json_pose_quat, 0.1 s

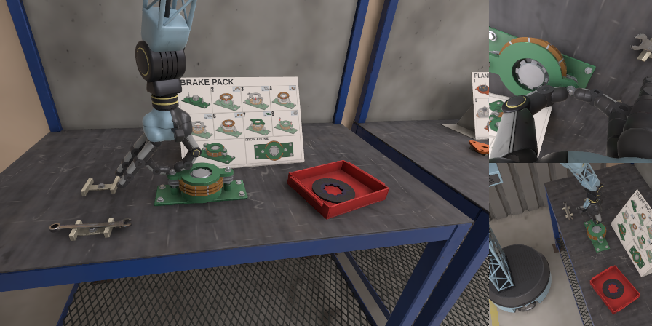R 629 -262 79, 0 0 -100, -22 98 0, 9, tips 0 -16 158, 30 125 157, 0 16 160, -30 124 157. Base. Camera -1 -283 447, 84 -24 -49, -25 -97 4
{"arm": {"position": [0.629, -0.262, 0.079], "rotation": [0.001, 0.110, -0.994, -0.001], "gripper": 0.009, "thumb": [0.000, -0.016, 0.158], "index": [0.030, 0.125, 0.157], "middle": [0.000, 0.016, 0.160], "ring": [-0.030, 0.124, 0.157]}, "base": [0.000, 0.000, 0.000]}

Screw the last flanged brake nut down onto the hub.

{"arm": {"position": [0.629, -0.263, 0.077], "rotation": [0.001, 0.118, -0.993, -0.001], "thumb": [0.000, -0.017, 0.158], "index": [0.030, 0.125, 0.156], "middle": [0.000, 0.014, 0.159], "ring": [-0.030, 0.125, 0.157]}}
